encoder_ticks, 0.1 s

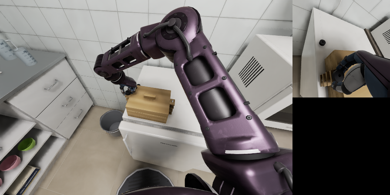R joints 115 -2 -128 83 104 -80 141, 513 16 110, -5 14 -99, 39 -91 -15, 26, tips 13 19 104, 21 57 105, 6 57 105, -8 36 47, -18 35 43. Torso joints 646. Base. Camera 128 -14 513, 63 -11 -77, -17 -99 0
3354,2023,592,2987,3229,1135,3650,26,13,19,104,21,57,105,6,57,105,-8,36,47,-18,35,43,646,0,0,2048

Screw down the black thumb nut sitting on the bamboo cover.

3353,2023,591,2987,3229,1136,3649,41,13,13,104,20,65,105,5,66,106,-8,34,51,-18,34,46,646,0,0,2048
